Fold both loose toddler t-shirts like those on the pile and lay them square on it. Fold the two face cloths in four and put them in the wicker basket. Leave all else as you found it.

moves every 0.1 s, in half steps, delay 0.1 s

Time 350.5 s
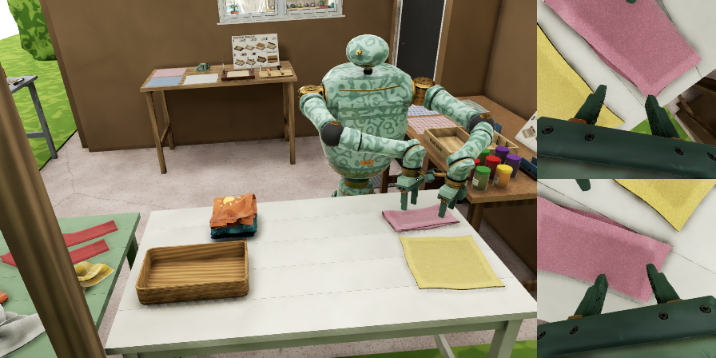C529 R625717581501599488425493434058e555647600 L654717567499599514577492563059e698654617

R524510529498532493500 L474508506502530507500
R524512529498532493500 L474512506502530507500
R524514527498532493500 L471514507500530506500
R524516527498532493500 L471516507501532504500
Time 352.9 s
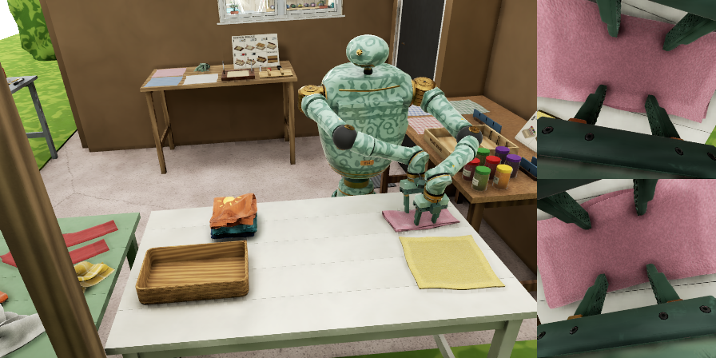C529 R636731592503598481401500485058e566653604 L639731573498598519599500514059e688665616

R500502500 L500504502
R500502500 L500506502
R500504500
L500504502
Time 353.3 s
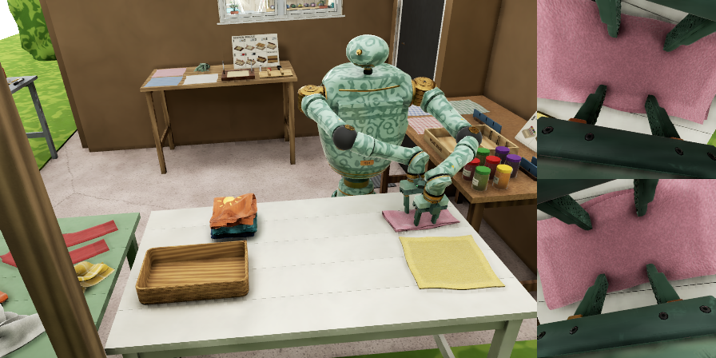C529 R636732592503598481401500485058e566653604 L639732573498598518599500514059e687665616

hold
R500504500
hold
L500506502
hold
hold
L500504502
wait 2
R500504500500500500497 L500504502502500500497
hold
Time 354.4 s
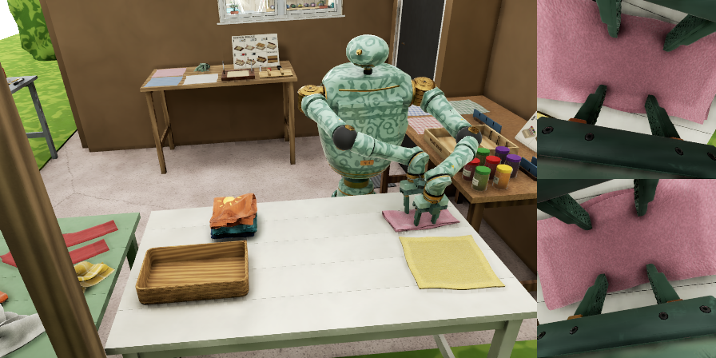C529 R636732592503598481401500485058e566653604 L639732573498598518599500514058e687665616

R500504500500500500497 L500506502500500500497
hold
R500504500500500500497 L501504502502500500497
hold
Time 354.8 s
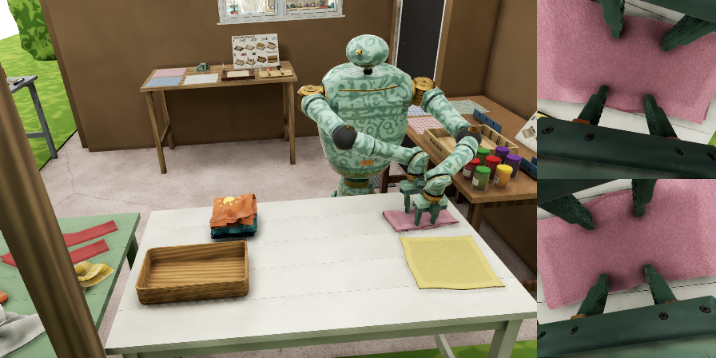C529 R636732592503598481401500485050e567653604 L639732573497598518599500514051e687665616

R500504500500500500497 L500506502500500500497
hold
R500504500500500500497 L501504502500500500497
hold
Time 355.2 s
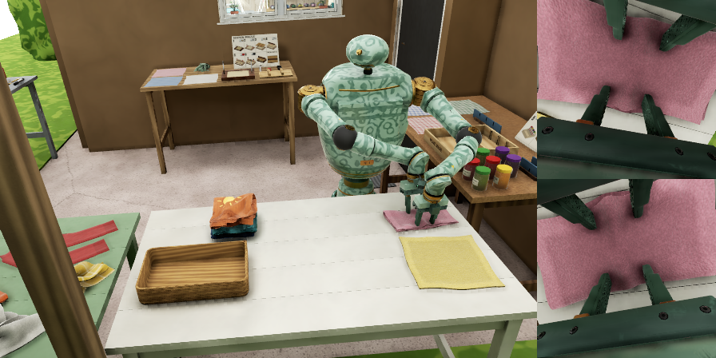C529 R636732592503598481401500485045e567653604 L639732573497598518599500514046e687665616

R500504500500500500497 L501506502502500500497
hold
R500506500500500500497 L500506502500500500497
hold
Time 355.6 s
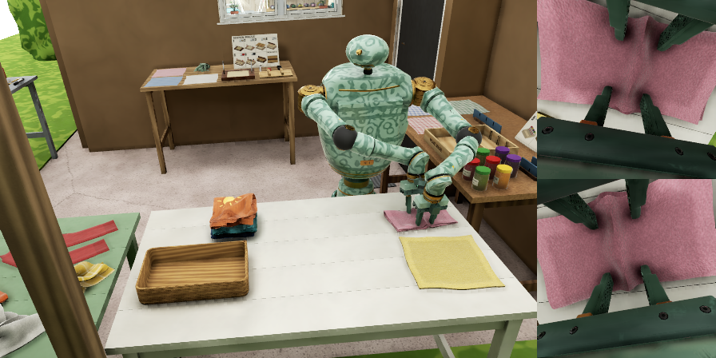C529 R636732592503598481401500485040e567653604 L639732573497598519599500514041e688665616

R500504500500500500497 L501506502502500500497
hold
R500504500500500500497 L500506500500500500497
hold
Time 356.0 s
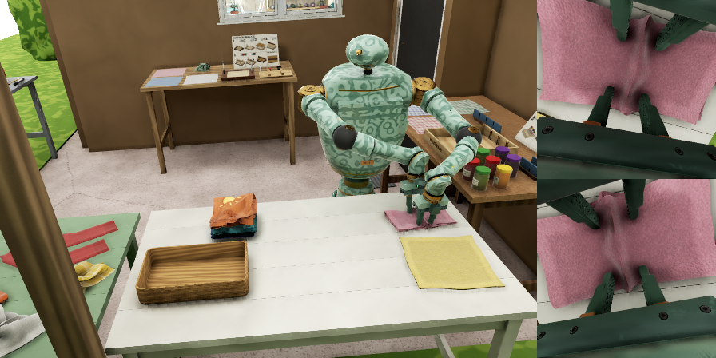C529 R636732592503598481401500485034e567653604 L639732573497598519599500514036e688665616

R500506500500500500497 L500504502500500500497
hold
R500504502500500500497 L502506500502500500497
hold
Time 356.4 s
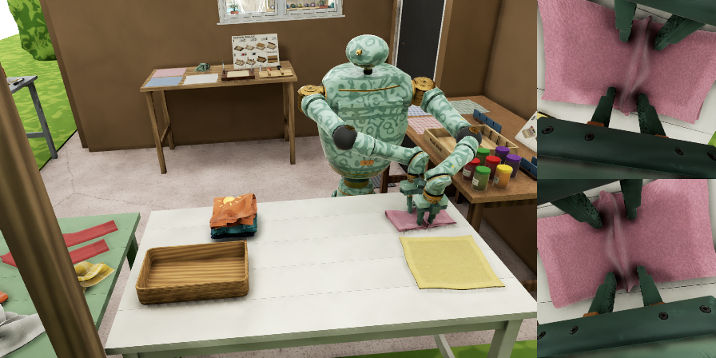C529 R636732592503598481401500485030e567653604 L639732573497598518599500514030e688665616

R500506500500500500497 L500506502500498500497
hold
R500504500502500500497 L502506500500500500497
hold
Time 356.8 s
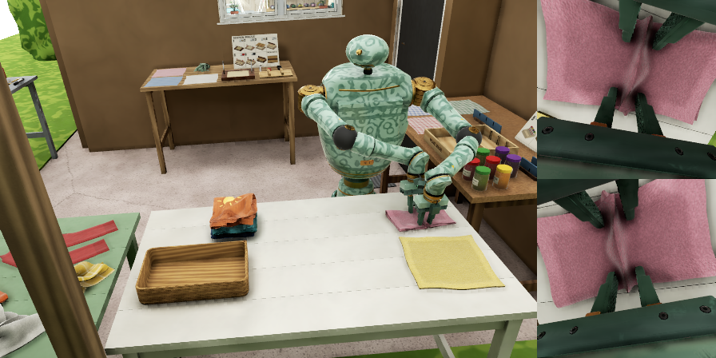C529 R636732592503598481401500486026e567653604 L639732573497598518599500514026e688665616

R500506502500500500497 L501506502502500500497
hold
R500504500500500500497 L500506500500500500497
hold
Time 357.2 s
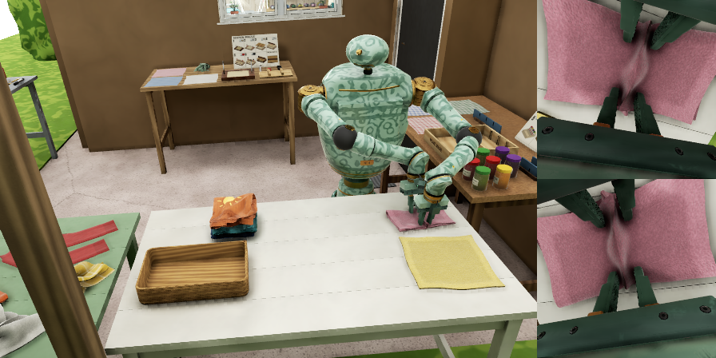C529 R636732592503598481401500486022e567653604 L639732573497598519599501514022e688665616

R500506500500500500497
L500504502500500500497
R500504502502500500497
L502506500
